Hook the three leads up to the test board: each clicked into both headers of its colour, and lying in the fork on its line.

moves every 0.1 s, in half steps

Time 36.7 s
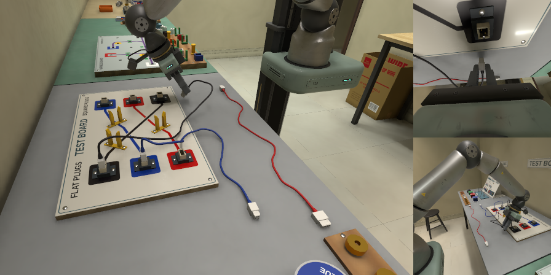C535 R487583431548586516470499595015e529478440

hold
hold
R497508497499500503500
R492514496498500505500
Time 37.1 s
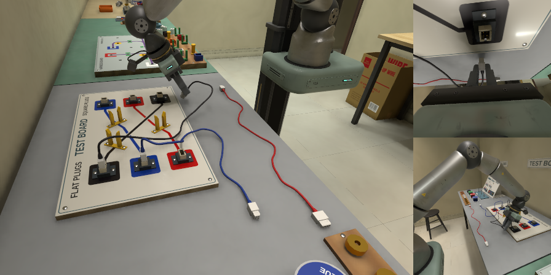C535 R486584431547587515470500595015e529478440

R486514497496500512500
R484512497492500524500
R488506496489500534500
R488502496489500538500
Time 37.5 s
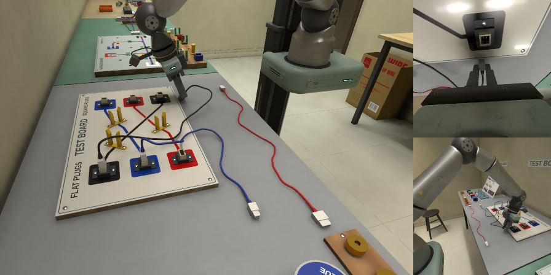C535 R484586430530595510470500595015e532474441

R488500496487500539500
R490500497486500542500
R493498498486500542500
R492498496488500541500
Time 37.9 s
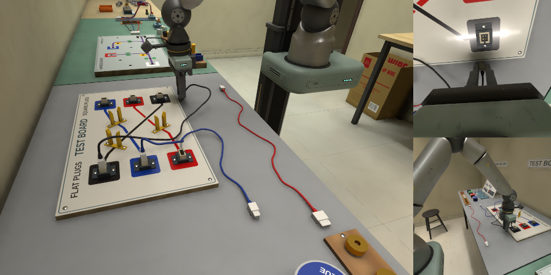C535 R483587430500600500470500595015e542463444

R492498496487500539500
R490496497487500535500
R486494497493500522500
R483494494498500511500
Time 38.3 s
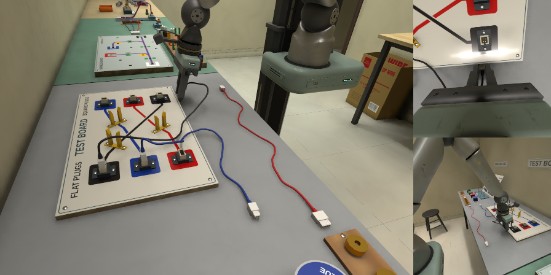C535 R481586429480598494470500595015e547458448

R483496494
R486496497499500503497
hold
R494500500
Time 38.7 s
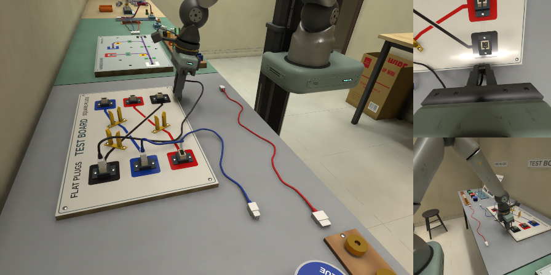C535 R479585429478597493470500595015e547458447

R496500500500500500500
hold
R496500500
hold
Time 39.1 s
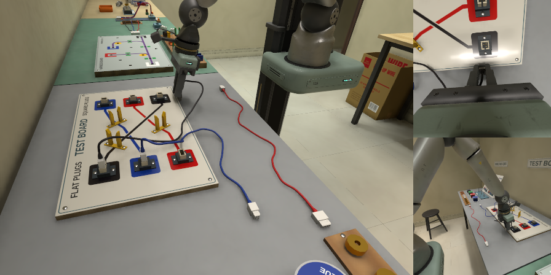C535 R479585428479598493470500595014e547458447

R496498500500500500493
R496494500500500500493
R496484500499500503493
R487468499
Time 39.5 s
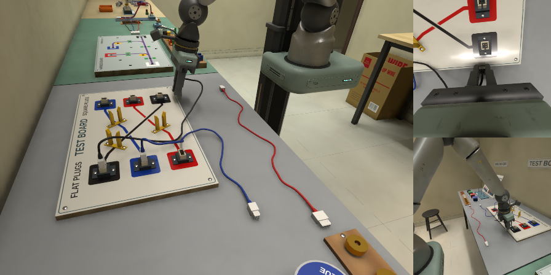C535 R478583428478597493470500595014e548457448

R473456497
R455460493
R441470490503500501500
R446492493
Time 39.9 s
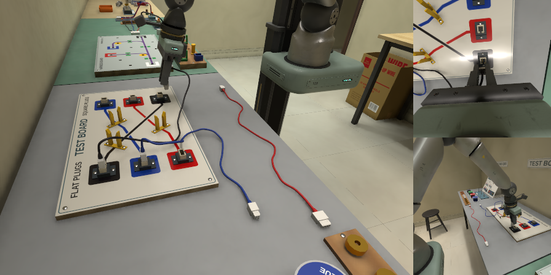C535 R468575427477597494470499595014e547457448

R464506494
R482512498
R496510500498500501500
hold
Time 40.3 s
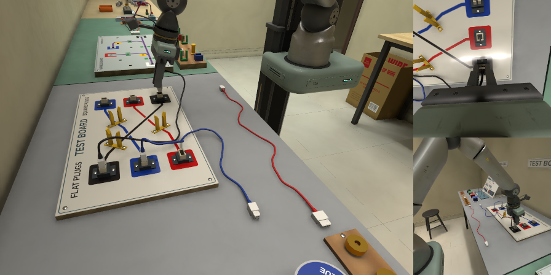C535 R464577427477597493469499595014e544460447

R500502500
hold
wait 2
R500500500501500502500
R500502500500500504500
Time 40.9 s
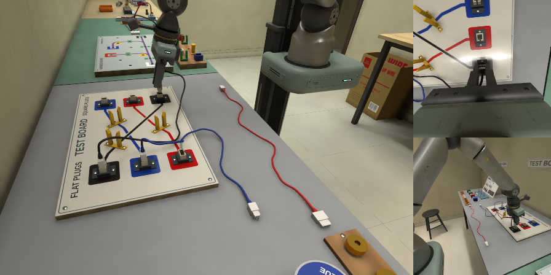C535 R464577427476597493469499595014e544460447

R502504499
R500508500
R500510500
R500512500
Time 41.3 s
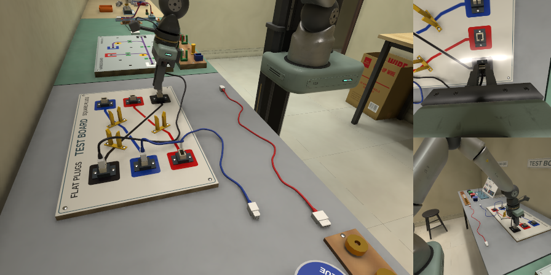C535 R464579427475597493470499595014e544461447

R503518501
R503526501
R504530500
R505536502
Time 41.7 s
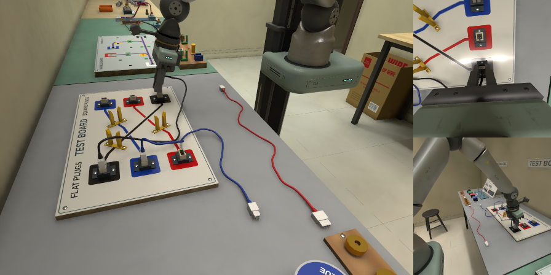C535 R464581427474596492470499595014e542461446

R507532502
R507530502
R504520500
R503508501
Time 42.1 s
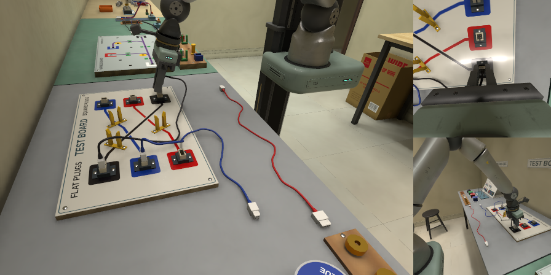C535 R464581427474596492470499595014e542461447

R503504501
R502502499
R502500499
hold
hold
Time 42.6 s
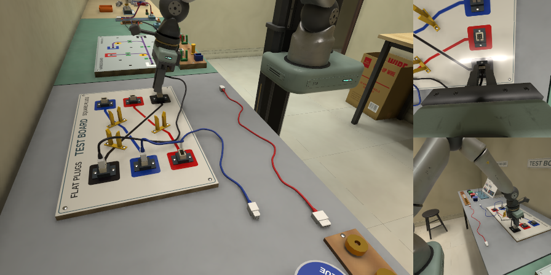C535 R464581427475596493470499595014e543462446

R503500501502500499512
hold
hold
hold
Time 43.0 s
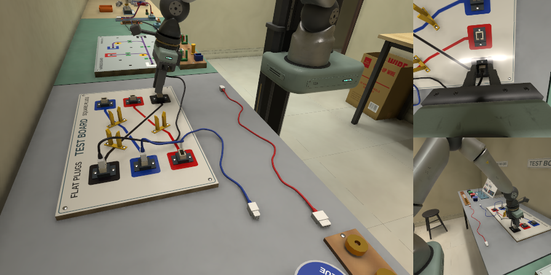C535 R465581427475597493470499595026e543461446

R502494499
R504482500
R508462499
R513444495
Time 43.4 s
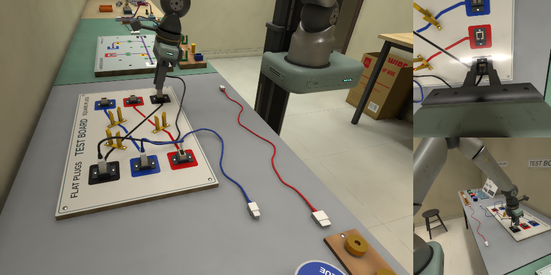C535 R465576427475597493470499595026e546459447

R515444473
R511460438498498501500
R503480407
R502494390498496501500
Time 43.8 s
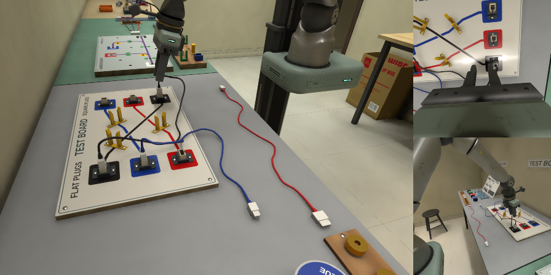C535 R468567414475596492469499595026e551457443

R500500380499496503500
R498500377499496503500
R500500374499496503500
R500500374499496503500
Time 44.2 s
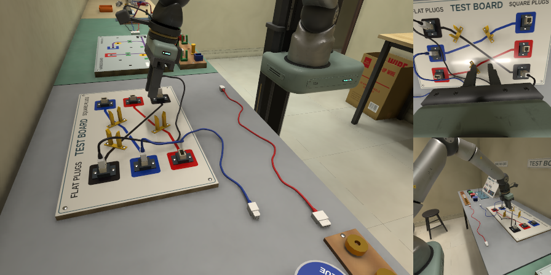C535 R467567388473596491466499594026e552466430

R501502378
R501508389497498503500
R500512415
R499512445498498501500
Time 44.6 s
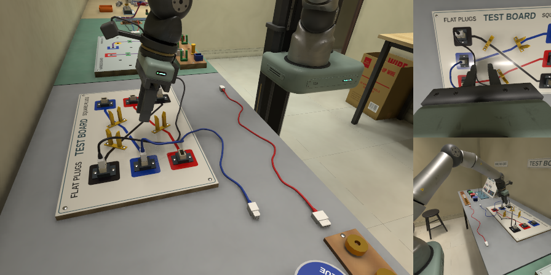C535 R467569364472595490465500593026e551477419

R498508473498498501500
R498504490
hold
hold
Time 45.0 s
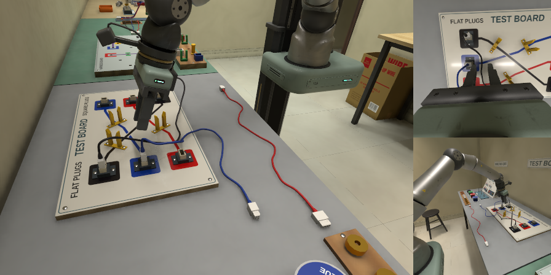C535 R467570360472595489464500593026e551480417

hold
hold
R497510497499496503500
R492522495498494507500
R487532494498494507500
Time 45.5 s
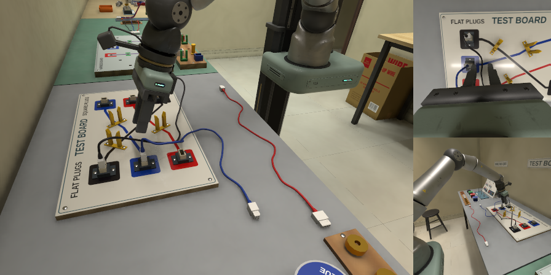C535 R466572360470594488462500592026e550481417

R487536494498496505500
R488532496
R492524496
R497510497
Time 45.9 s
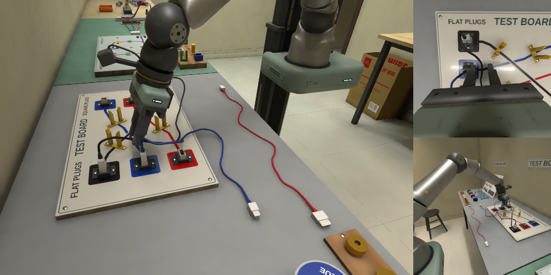C535 R464579359468594486460500592026e548485415

hold
R500500500
hold
R500500500500500500474
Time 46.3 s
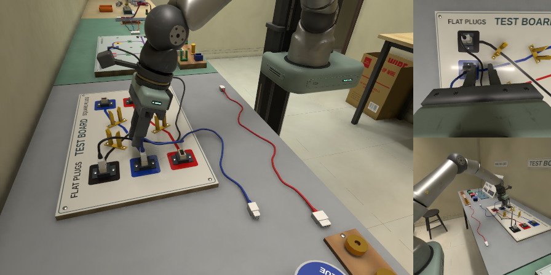C535 R464579358468594486460500592023e548485415

hold
hold
hold
R498498501500496500500
R487486500506482500500
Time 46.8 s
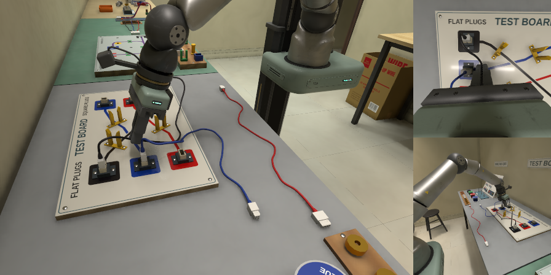C535 R464579358468594486459500591003e548485415

R475474501512466498500
R460474502516444496500
R450478504520428497500
R446486503520422497500
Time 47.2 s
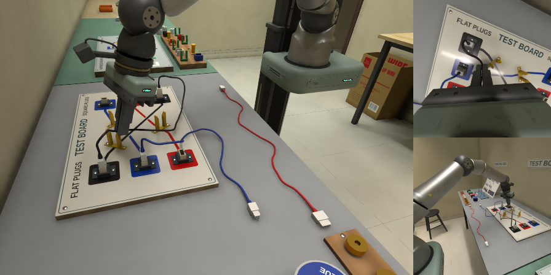C535 R455574359476596486427491568003e537489420

R451496501516426496500
R465508503511446496500
R477518502506468500500
R489528500503486501500
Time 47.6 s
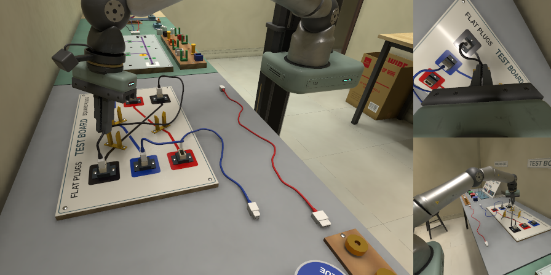C535 R447575360484598487406489531003e527503423

R497534499500496500500
R501540497
R502546499
R500538500
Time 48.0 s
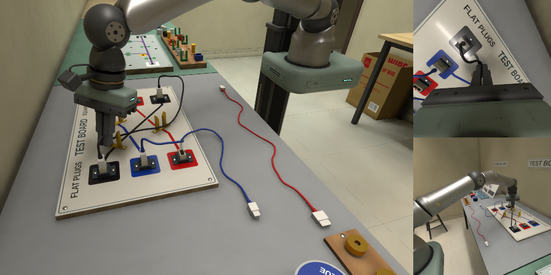C535 R447584359484598486405489529003e526507423

R500526500
R500514500
hold
R500500500
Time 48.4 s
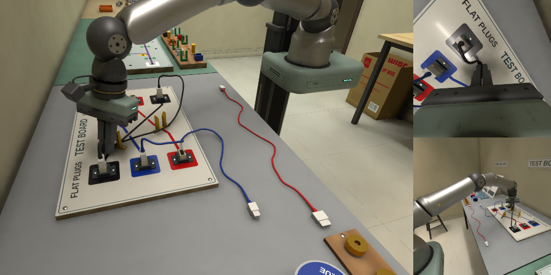C535 R447587359484598486405489529003e525509422

hold
R500500500500500500523
hold
hold
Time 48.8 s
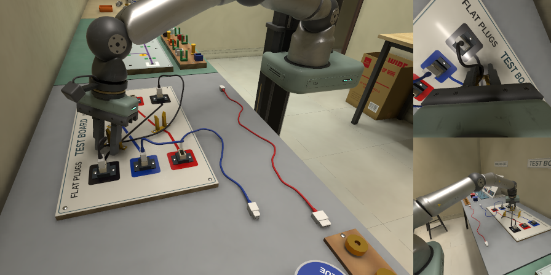C535 R447587359484598486405489529026e525509422

hold
R500498500
R503486501
R504470505
R509446507
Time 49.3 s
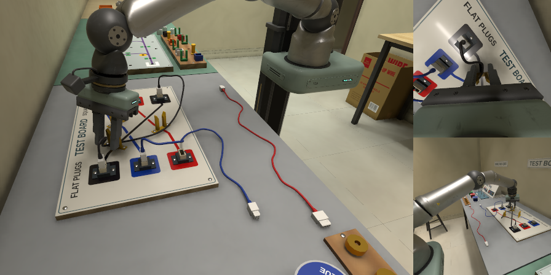C535 R448583360484598486405489529026e526506423

R513426506
R533424496499494498500
R553438482497488497500
R578464469493484494500
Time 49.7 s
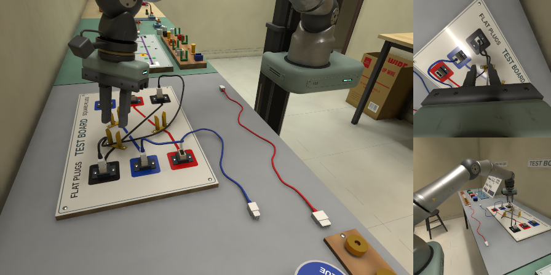C535 R457568358486598483403490524026e531492424

R598486459491478493500
R608498451491476493500
R611500450491476493500
R612502451489474493500
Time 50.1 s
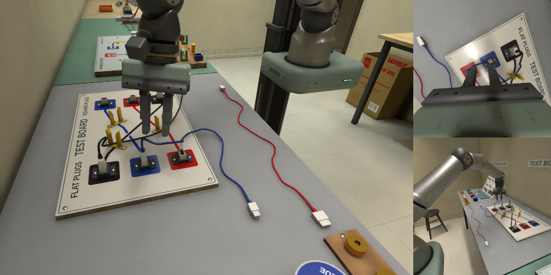C535 R480568347495597475400497506026e539481425

R612500451487474494500
R612500451487476494500
R610504452488476496500
R603516455488478496500
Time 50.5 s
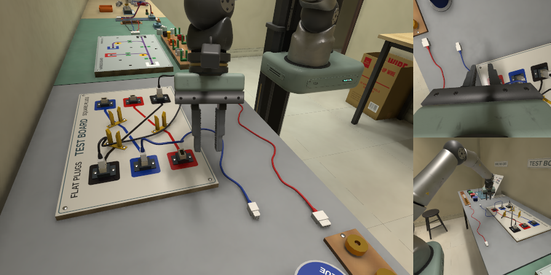C535 R505568336504594465401499488026e546474426

R591530459488480496500
R573548466490484497500
R557558474493488498500
R539548483495492498500
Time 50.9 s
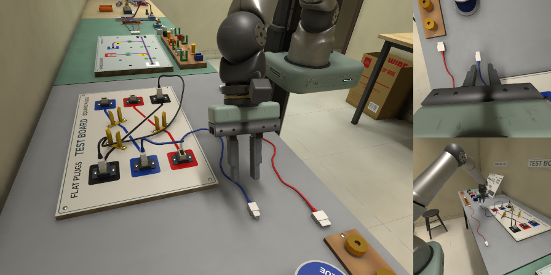C535 R520579330510591460403500477026e547476423

R522532492497496499500
R509514496498498501500
hold
hold
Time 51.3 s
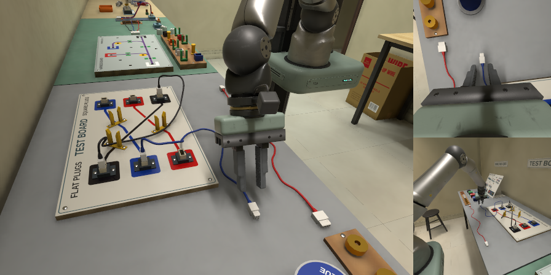C535 R522582329510591459403500475026e546478422

hold
hold
R502512493
R502526489
R503534484
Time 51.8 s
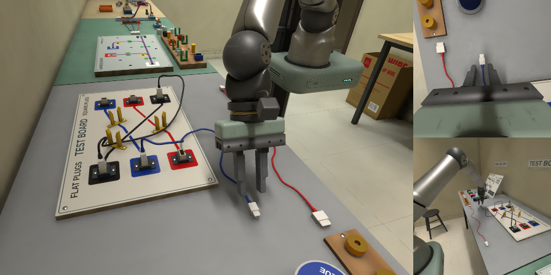C535 R522584327510591459403500475026e546480420

R503532484500498500500
R506528487
R505520490
R502508495
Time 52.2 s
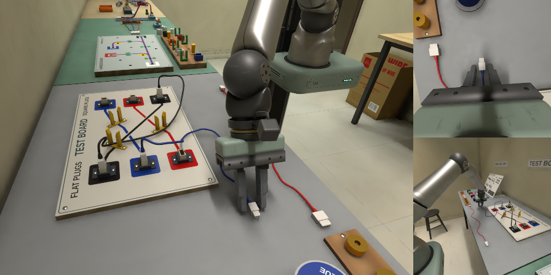C535 R523590324511591459403500474026e545485417

hold
hold
R500502500500500500487
hold
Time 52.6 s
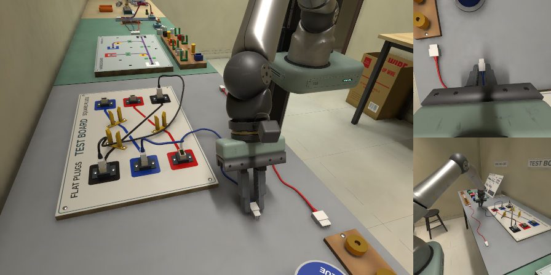C535 R523590324511591459403500474014e545485417

hold
hold
R498496501501502497500
R497488503503506497500
R493474511509516490500
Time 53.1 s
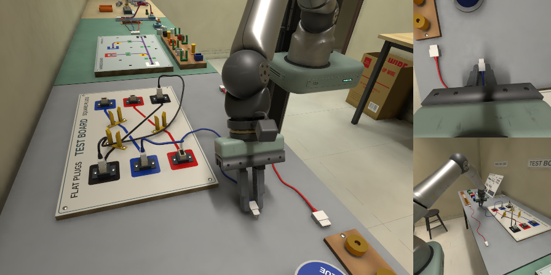C535 R522589325511591460403502477015e545485417

R491464522519530478500
R484466536529546470500
R483478545540560464500
R482490548545566462500
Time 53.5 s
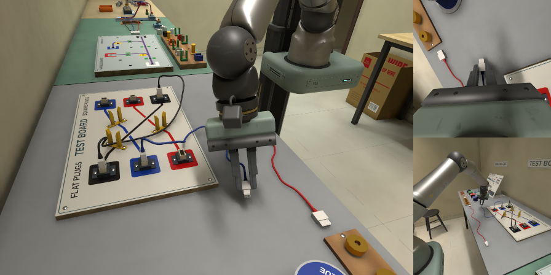C535 R520583332520595474404524512015e547484416

R480498548549568465500
R480500548553568470500
R480500548557568474500
R480502550558566478500
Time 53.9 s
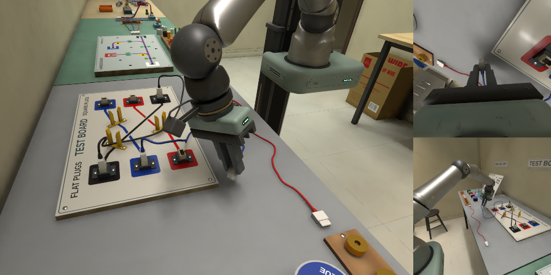C535 R515582343535593497432528568015e545494412

R482502549558562483500
R485504540549552488500
R489506528535538491500
R494504517521522494500
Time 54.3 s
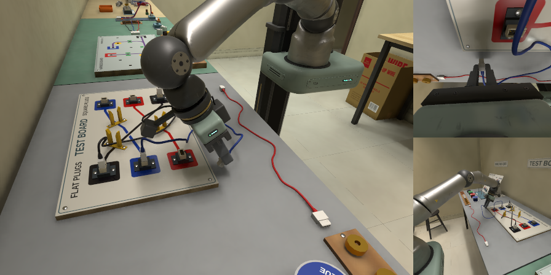C535 R512583351547587513466504594015e541506409

R496502508510508498500
hold
hold
hold
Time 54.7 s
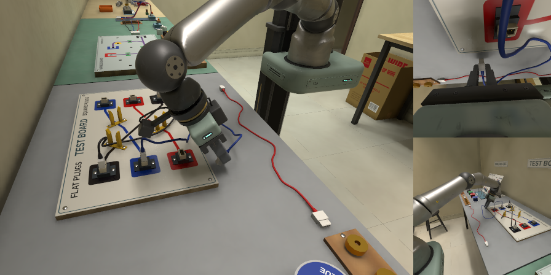C535 R511583352548586516470500595015e540508409

hold
hold
R500502500
R495510498
R489516498498500505500
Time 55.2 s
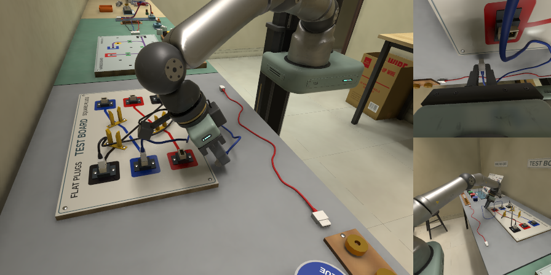C535 R511585352548586515470500595015e540509409

R484516497494500517500
R485508495490500531500
R487506494487500539500
R488502496485500544500
